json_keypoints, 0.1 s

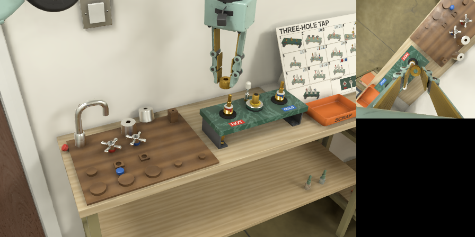R 1124 231 206, 3 0 -100, -56 83 -2, 37. Camera 588 -576 720, 35 74 -57, 91 -42 1
{"arm": {"points": [1120.6, 231.3, 326.2, 1140.4, 207.6, 206.7, 1108.0, 255.1, 205.8]}}

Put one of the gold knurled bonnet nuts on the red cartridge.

{"arm": {"points": [1127.1, 217.2, 318.2, 1147.5, 201.1, 198.7, 1115.7, 234.9, 197.8]}}
